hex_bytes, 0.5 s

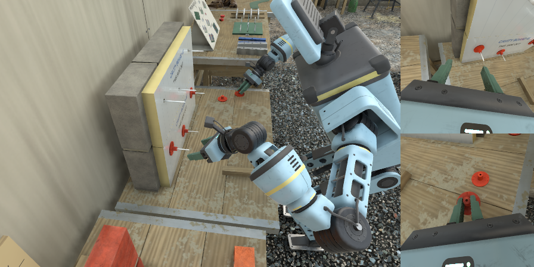R 205 799 1304, -68 68 -26, -36 -1 93, 16. L -26 575 596, -65 61 44, 56 -1 83, 68. Base. Camera 862, -2 65 76, 100 4 0

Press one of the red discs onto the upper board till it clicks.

A2A9357967E183B7A6FFF80080080080080080061F800800800
